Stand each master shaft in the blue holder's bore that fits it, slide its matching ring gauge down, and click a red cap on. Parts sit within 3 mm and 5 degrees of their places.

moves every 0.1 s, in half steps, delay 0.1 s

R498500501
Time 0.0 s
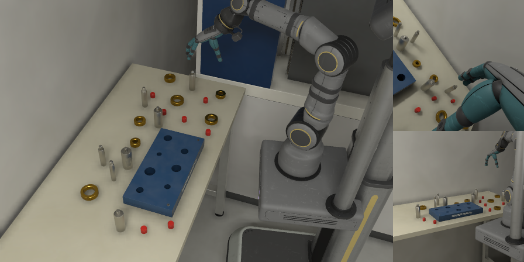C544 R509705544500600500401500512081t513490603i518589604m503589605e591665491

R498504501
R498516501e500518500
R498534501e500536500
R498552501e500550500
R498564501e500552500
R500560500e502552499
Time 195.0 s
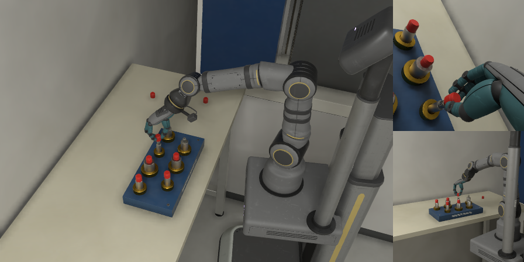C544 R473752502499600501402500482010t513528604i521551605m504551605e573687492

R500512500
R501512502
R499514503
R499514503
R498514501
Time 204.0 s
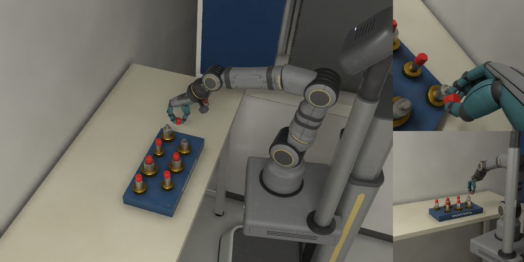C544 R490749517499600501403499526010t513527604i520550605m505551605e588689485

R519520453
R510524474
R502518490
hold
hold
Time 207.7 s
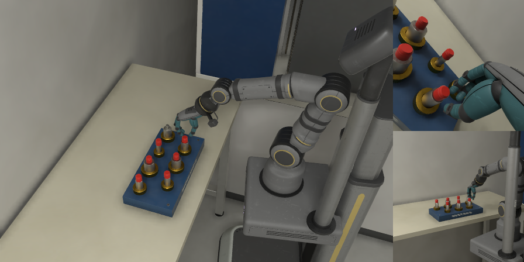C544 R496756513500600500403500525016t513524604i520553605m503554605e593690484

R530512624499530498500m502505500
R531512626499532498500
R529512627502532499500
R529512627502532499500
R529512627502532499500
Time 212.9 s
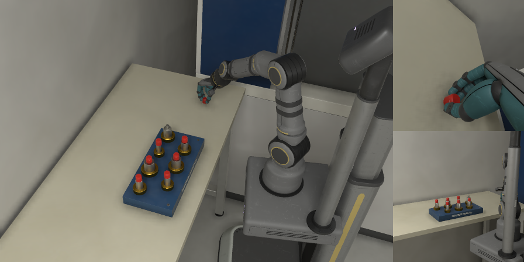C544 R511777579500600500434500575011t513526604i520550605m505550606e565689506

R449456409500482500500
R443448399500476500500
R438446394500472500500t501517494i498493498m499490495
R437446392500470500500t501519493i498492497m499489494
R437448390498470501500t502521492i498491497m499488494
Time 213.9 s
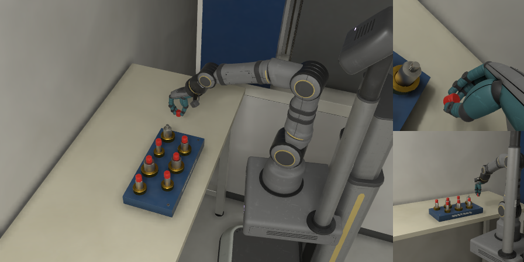C544 R487756535500600501411500546010t513527604i520550605m505550605e579687493

R457476427498482501500
R468490446498486501500
R478498464
R488502481
R494502492
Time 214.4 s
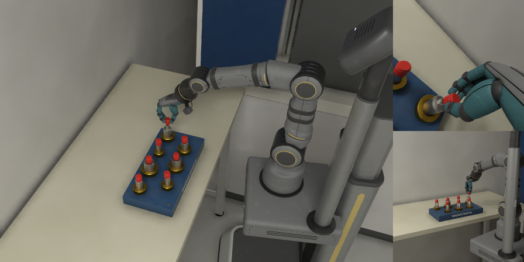C544 R479752522500600500407500536010t513527604i520550605m505550605e578687492

hold
hold
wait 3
R500500504
Rt500520493
hold
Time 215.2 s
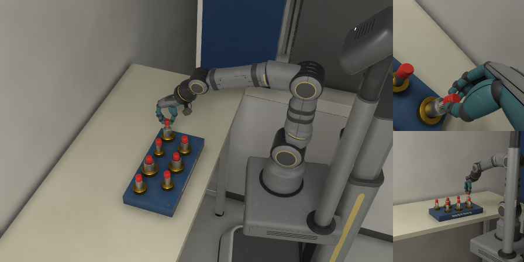C544 R479753521500600500407500536010t513527604i520550605m505550605e577687492

hold
hold
R501502502
R501506502
R501508502
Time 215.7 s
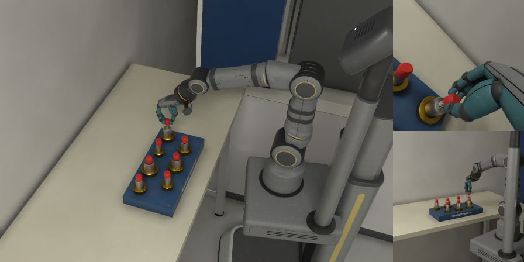C544 R479753521500600500407500536011t512526604i520549605m505550605e577687492

R498512501
R498512501
R498514501
R501514502
R501514502
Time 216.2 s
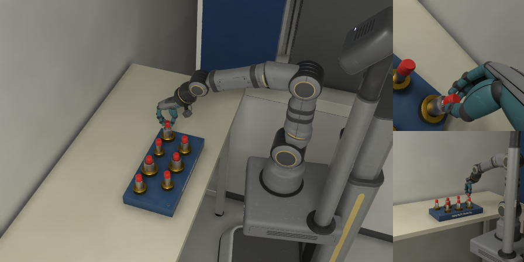C544 R479755521500600500407500536010t512526604i520549605m505550605e577687493

R500514500t502521492m499488494
R498514501
R498514501
R499516503
R501516502
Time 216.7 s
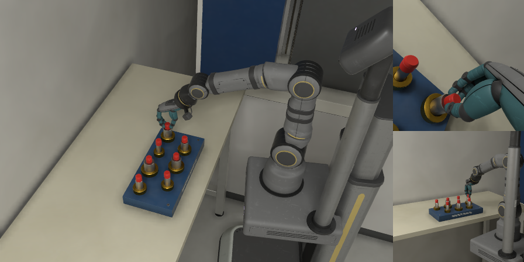C544 R479758521499600500407499536010t512526604i520549605m504549605e576687493

hold
R498500501
hold
hold
hold
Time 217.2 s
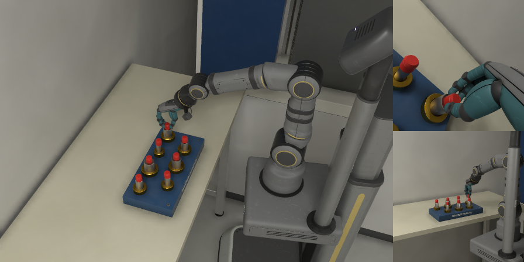C544 R479758521500600500407499536010t512526604i520549605m504549605e576687493

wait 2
R501502502t501516495i499494498m500491496
R501500502t500505499i500498500m500497499
R501494502t500499500i500501500m500501500
R501486502t500499500i500501500m500501500
R510468498t500498500i500502500m500502500
R524446494t500498500i500502500m500502500
R543420488t500495499i500506499m500506499
R556400484t500490500i499511500m500512500
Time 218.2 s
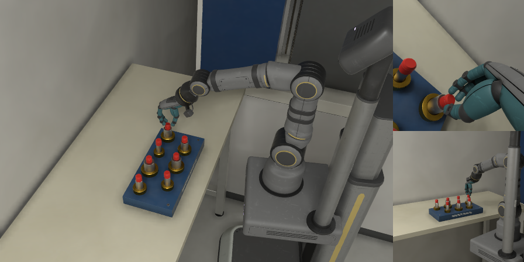C544 R481753521500600500407499536016t512524605i521552606m504552606e579687492

R563392484t500486500i500516500m501516500
R563394484t500483500i500518500m501518500
R555408485t500482500i500518500m501518500
R547424488i500513500
R537450490
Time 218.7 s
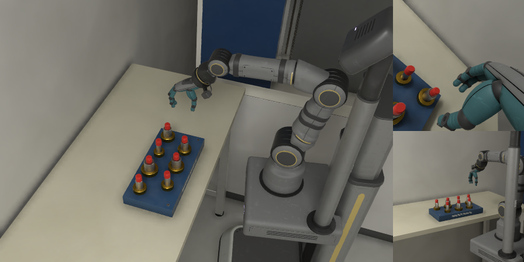C544 R494731517499600500407499536055t512505605i520573605m505573605e594690487

R527472492
R514488496
Rm500501500
hold
hold
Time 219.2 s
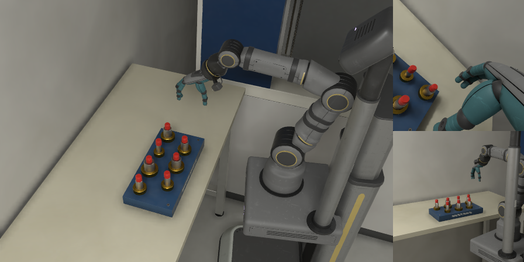C544 R499724516500600500407499536070t512498605i520580606m505580605e598692486

hold
hold
hold
hold
hold
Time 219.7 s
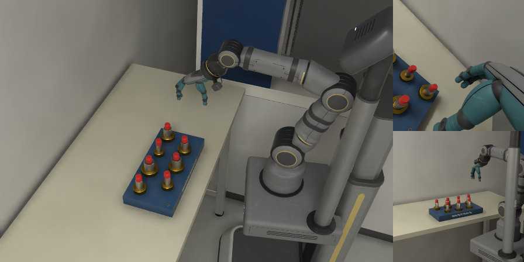C544 R499724516500600500407500536070t512498605i520580606m505581605e598691486

hold
hold
hold
hold
hold
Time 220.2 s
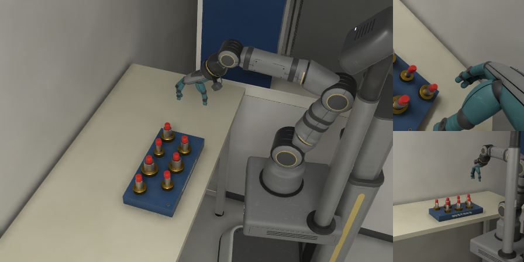C544 R499724516500600500407500536070t512498605i520580606m505581605e598691486

done
